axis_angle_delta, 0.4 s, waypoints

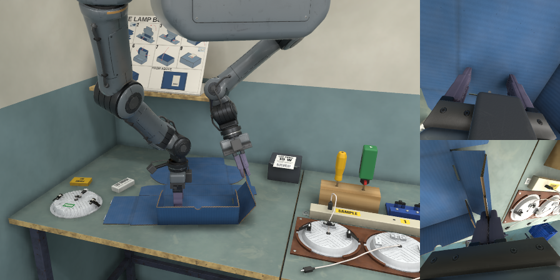R 297 -165 136, -41 -22 -89, -17 -94 31, 7. L 383 39 15, 0 0 -100, -96 27 0, 72. Base. Camera -749 290 687, 89 -28 -36, -30 -95 1

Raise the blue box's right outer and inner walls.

right position: -0.9 -2.9 -4.5; rotation: -0.83 0.20 0.52 5.6; gripper: 0.0
left position: -0.2 0.0 -0.8; rotation: -0.58 -0.79 -0.21 0.4; gripper: 7.2
base: 0.0 0.1 0.0
